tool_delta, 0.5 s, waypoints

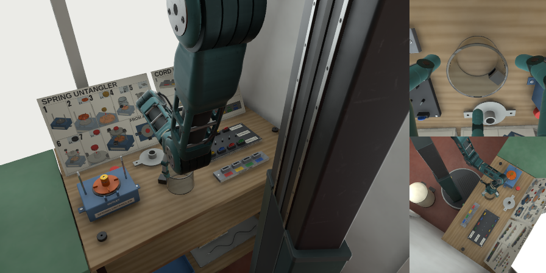R -91 649 717, 0 100 0, -100 0 2, 113, tips 0 -65 153, 56 32 153, -56 32 153. Base. Camera 759, 0 60 80, 100 0 0

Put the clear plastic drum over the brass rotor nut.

R500499537500500515501t500501500i499500500m501500500 B500500500
